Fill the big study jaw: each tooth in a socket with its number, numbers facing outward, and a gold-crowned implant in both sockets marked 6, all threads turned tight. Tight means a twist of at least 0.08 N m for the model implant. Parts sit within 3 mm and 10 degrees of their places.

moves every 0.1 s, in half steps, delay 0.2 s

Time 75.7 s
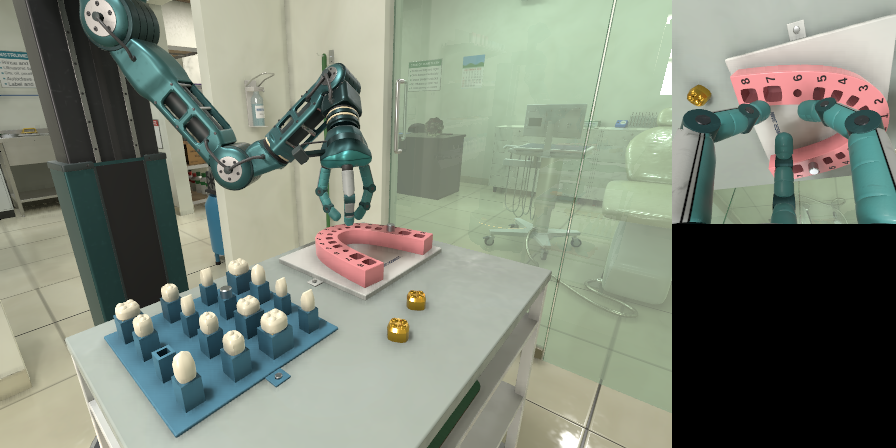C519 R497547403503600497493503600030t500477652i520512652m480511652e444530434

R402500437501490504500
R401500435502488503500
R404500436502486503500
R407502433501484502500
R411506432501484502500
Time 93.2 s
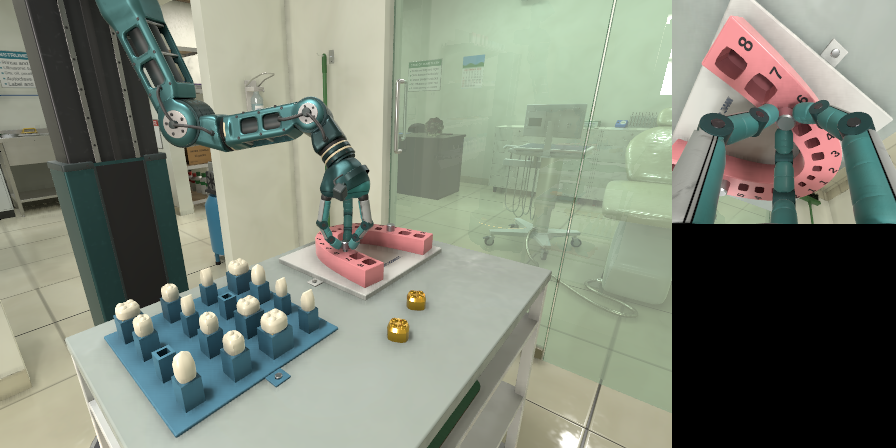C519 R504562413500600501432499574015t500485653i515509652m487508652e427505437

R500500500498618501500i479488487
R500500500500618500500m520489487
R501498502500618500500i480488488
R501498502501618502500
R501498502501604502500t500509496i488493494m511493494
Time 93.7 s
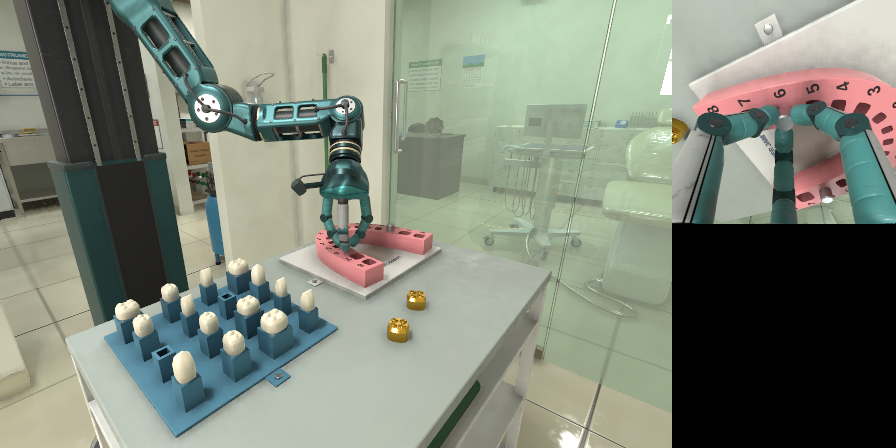C519 R503562412501600500535499594012t500486652i513508652m488507652e444496437

R500498503500580503500t500501500i499499500m501499500
R500498503500546500500t500499500i501500500m499500500
R500498503500502500500t500499499i501501499m499501499
R501500502501458502500t500499499i502501499m499501499
R501500502502416499500t500499500
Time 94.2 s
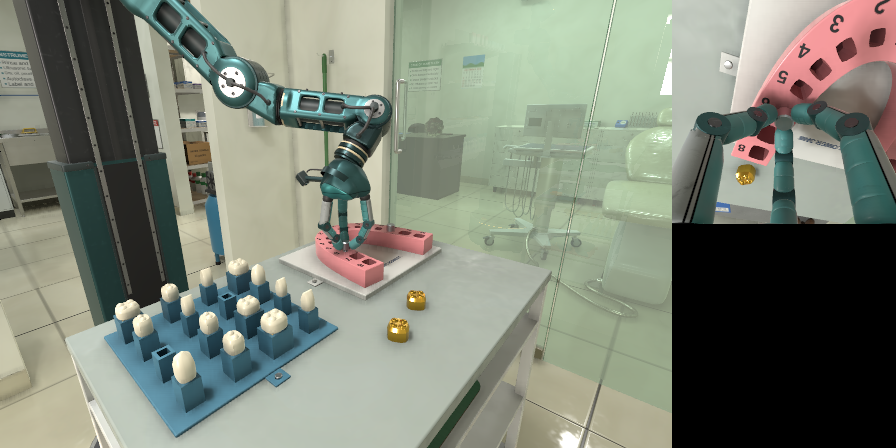C519 R503562413500600500580500560017t500483652i515509652m486508652e454488434

R500500500502392499500t500499500
R500500500500382500500t500500499i499500500
R500500500499382498500
R499502498499382498500
R499502498499384498500
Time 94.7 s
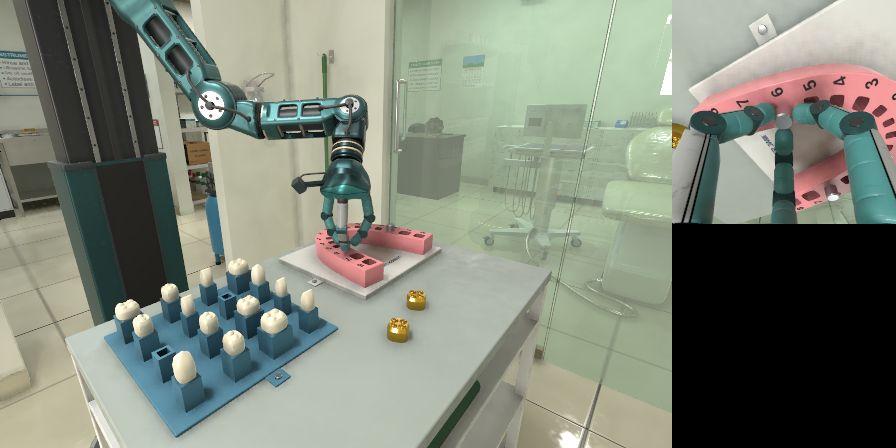C519 R504562413499600501486499599019t500482651i516509651m486508652e438500438

R499500498500386497500
R500500497500396497500t500502501i502501501m502499501
R502500499499418498500m503498501
R500500500499452498500t500503501
R499500498502494499500t500504500m499500499
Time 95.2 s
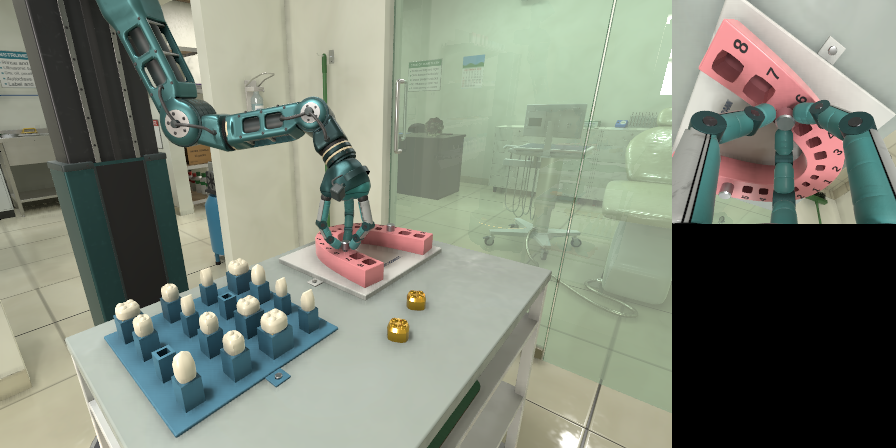C519 R504562413500600500415500553018t500483652i517510652m486508653e425505437

R499502498501536502500t500505500m499501499
R497502500501574502500t500501500m502499499
R498502501500598500500t500505497i492496497m510494496
R497502500500610500500t500512493i485491492m517490491
R499500498498616501500t500518490i480488488m522488487
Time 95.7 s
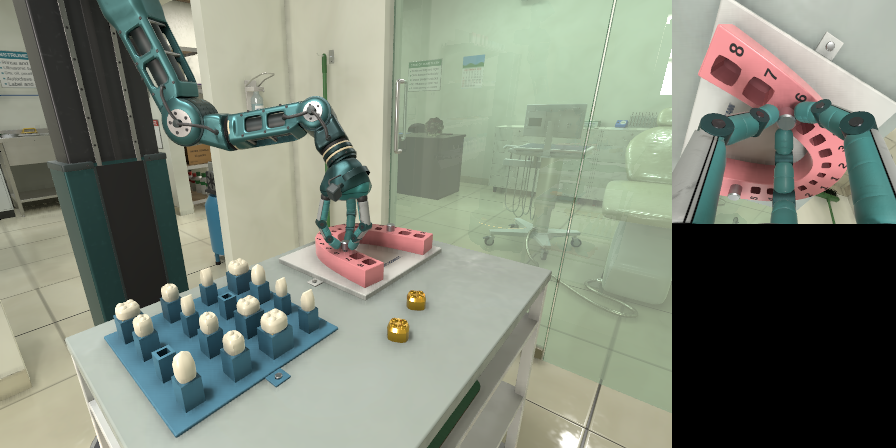C519 R504562413500600501453499588014t500485653i515509652m488507652e428504438

R500500500500618503500
R500498503500618500500
R500498503500618500500i482489489m520488487
R500498503501612502500t500512494i487492493m514491492
R500498503501590502500t500504498i496498498m504497498
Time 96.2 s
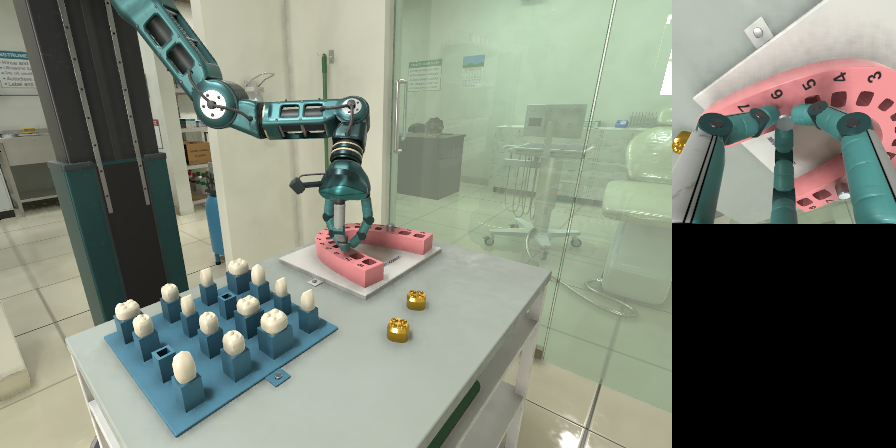C519 R503562412501600500558500582012t500486652i514508651m489507652e447494436

R500498503501556502500t500499500i501500500m499500500
R500498503501514502500t500499500i501501500
R500498503500472500500t500499500i502501500m499501500
R501500502502428499500t500498500i502501500m499501500
R501500502502396499500m499501499
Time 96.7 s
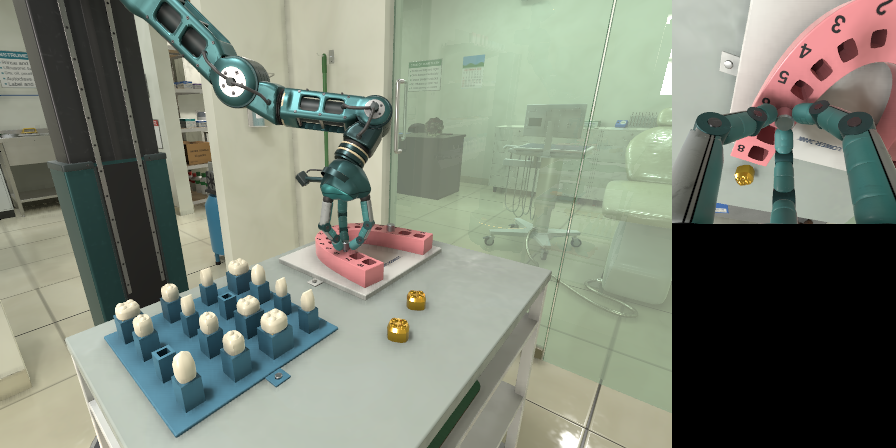C519 R503562412500600500576500565017t500483653i516509652m486508653e453489434

R500500500500384500500t500499499i499500500
R500500500499382498500t500500499i498499500
R499500498499382498500
R499500498499382498500
R499500498499386498500m499501500
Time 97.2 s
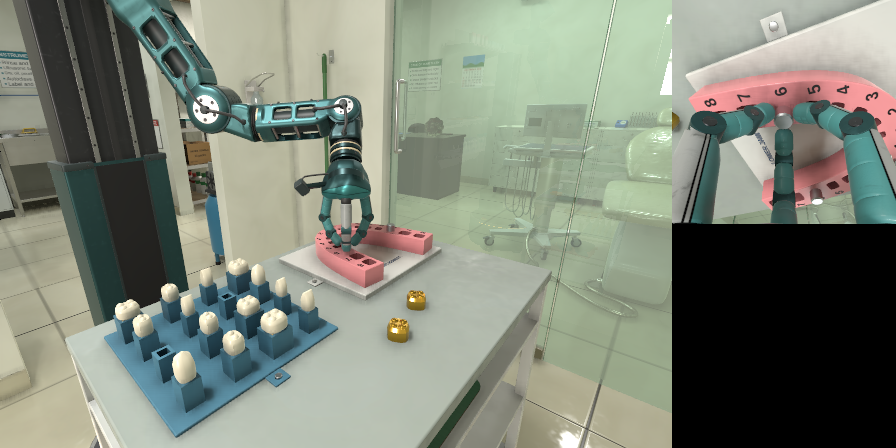C519 R504562413499600501481499598019t500481652i516509652m485509652e435501438

R499500498500392497500t500502501i501501501m501499501
R502500499500412497500t500504501m503498501
R502500499500440497500t500505500
R502500499502482499500t500506500m505497500
R499502498500524500500t500504500m500500499
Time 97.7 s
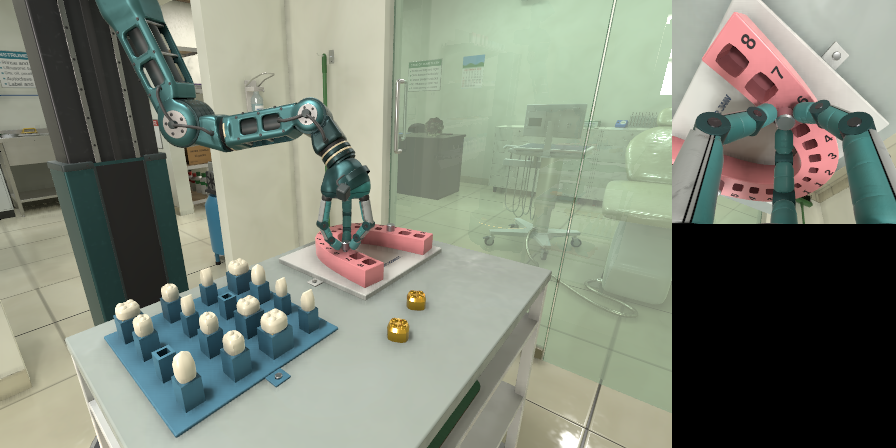C519 R504562413500600500412500548017t500485653i517510653m486508653e424506436

R497502500501564502500t500506497i491495496m510494495
R497502500501592502500t500512493i483490491m518490489
R497502500500608500500t500517489i478488487m523487485
R498500501498616501500
R498500504500618503500
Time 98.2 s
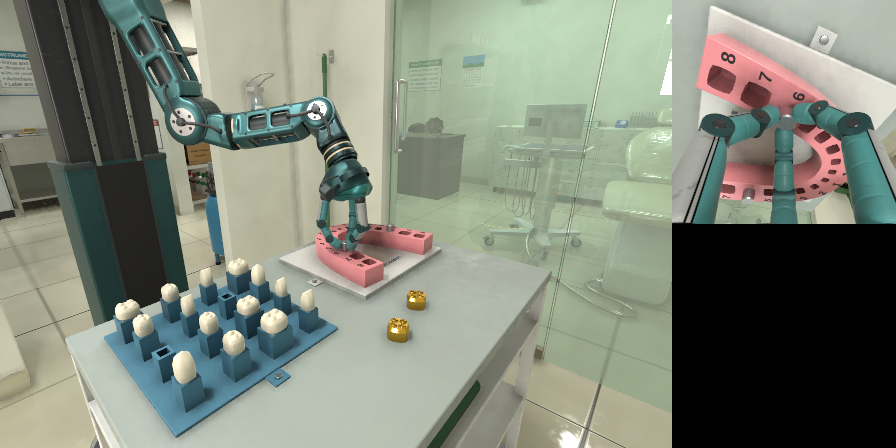C519 R504562412501600501456499590013t500487652i515509652m488507652e430503438

R498500504500618503500t500516491m521488486
R498500504500618503500
R499500506501616502500t500514493i483490490m518490489
R499498506501596502500t500506497i492496496m508495496
R501498504501570502500t500499500i500500501m499500500
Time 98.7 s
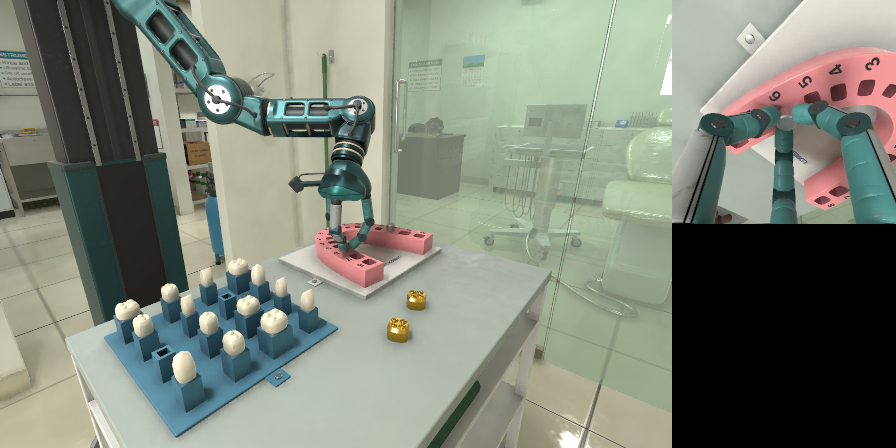C519 R503562412501600500568500574013t500487652i515509652m488507652e450492435

R501498504501540502500i501501500
Rt500499500i501501500m499501500
Rt500499499i502501499m499501499
Rt500498499m498501499
R500500503
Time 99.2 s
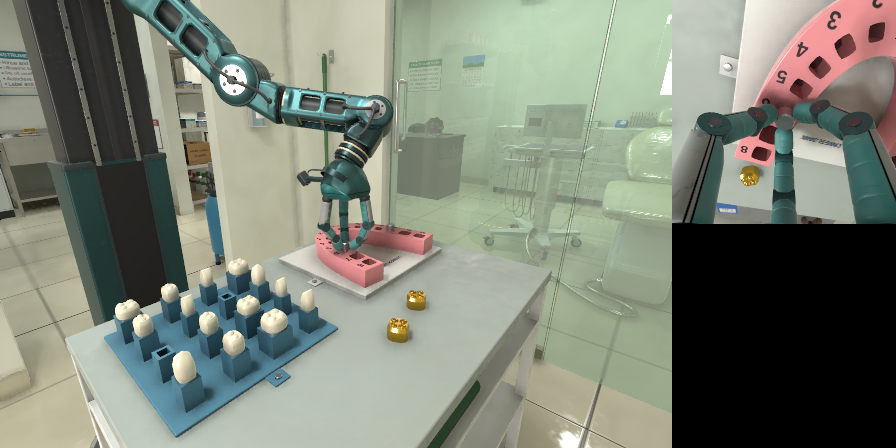C519 R503562412500600500584500554019t500483652i517510652m486508652e456486433

R500500500500490500500i499499500
R500500500500474500500
R500502500500442500500
R502500499502406499500t500499500m499501500
R500500500502388499500
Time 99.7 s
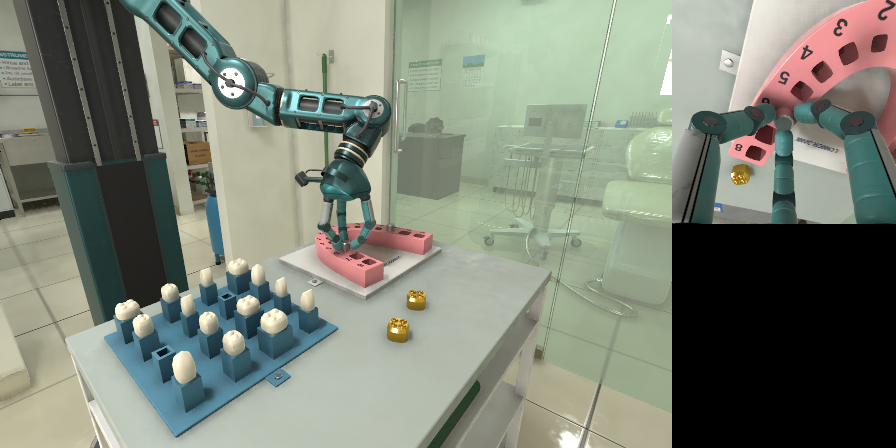C519 R504562413500600500562500578020t500482652i517510652m484509652e452490435

R498500501499382498500
R498500501499382498500
R500500500499384498500i501500501m499500501
R499502498499386498500
R500502500500386500500
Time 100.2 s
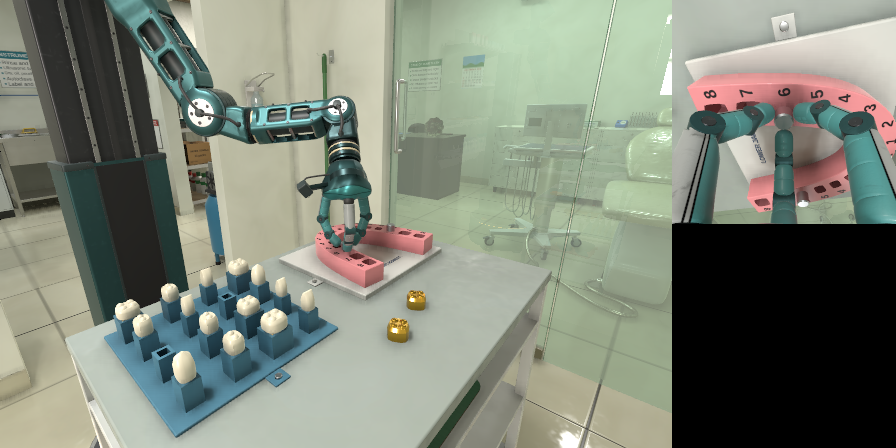C519 R504562413500600501469499595022t500481652i517510652m483510652e433502438

R500500500500402497500t500504501i495497500m504497500
R502498499500426497500
Rt500504500i495497499m505497499
R503500500502506499500t500501500i500500499m505497500
R500502500500548500500t500505498i492495496m506496497
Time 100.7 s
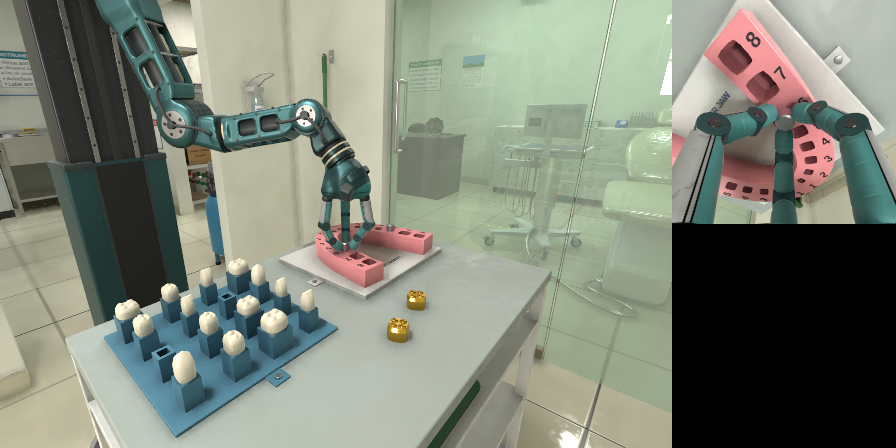C519 R504562413500600500412500548017t500484653i515509654m486508653e424506436

R500502500500582500500t500512494i483490491m514492492
R500502500500604500500t500514492i481489489m516491489
R500500500500612500500t500515492i480489488m518490488
R501500502500618500500t500516492i479488487m519489487
R501500502500618503500t500517491i478487486m520489487
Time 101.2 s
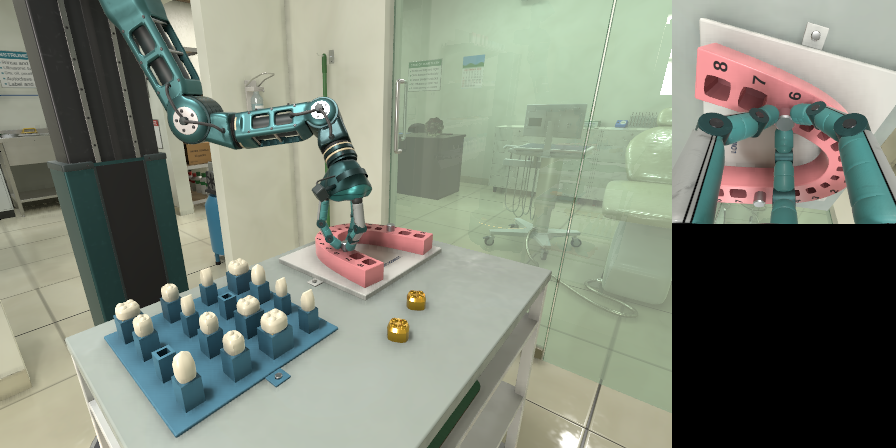C519 R503562412501600501469500595013t500486652i514508652m488507652e432503438

R501500502500618503500
R501500502501618502500
R500498503501608502500t500509495i488493493m511493493
R500498503501582502500t500501500i499499500m501499500
R501498502501546502500t500499500i501500500m499500500
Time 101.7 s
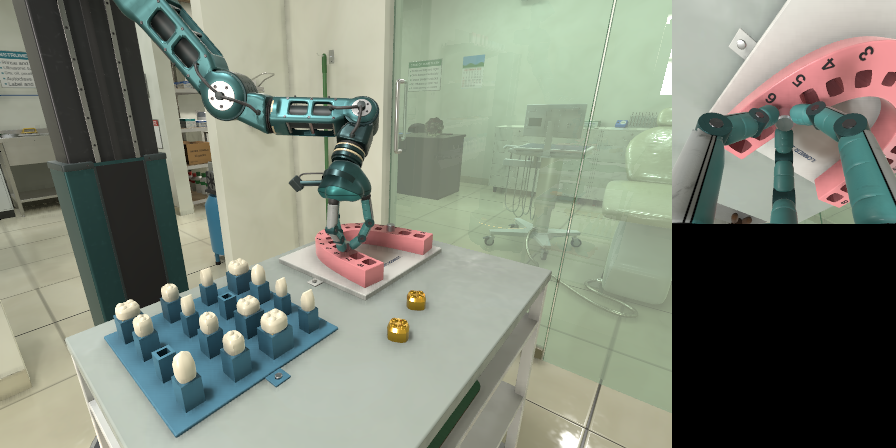C519 R503562412501600500574500567013t500485652i514508652m488507652e451490435

R501498502501502502500t500499500i501501500m499501500
R500500503501458502500t500499499i501501499m498501499
R500500503502418499500t500498499i502501499
R501500502502392499500i502501500m498501500
R499500498500384500500
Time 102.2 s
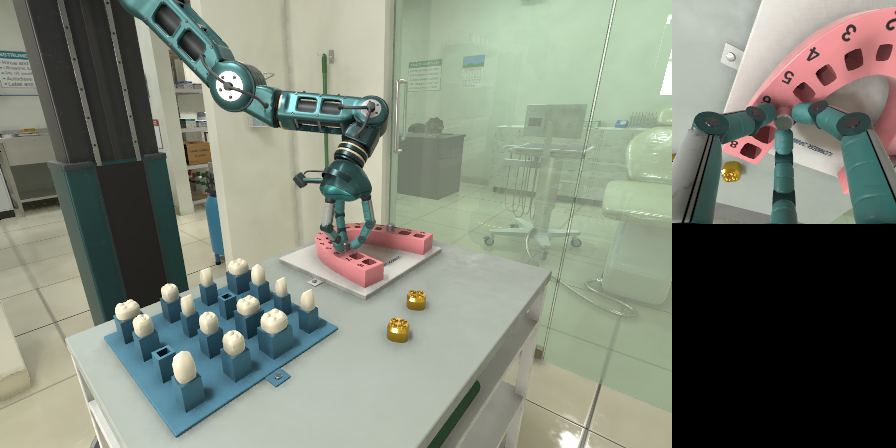C519 R504562413500600501559499581019t500482652i516509652m485508652e450492436

R497502500498384501500
R497502500499382498500m499501500
R500500500500382497500
R500500500502386499500t500499500
R499500498499398498500t500503501i496498500m503498501
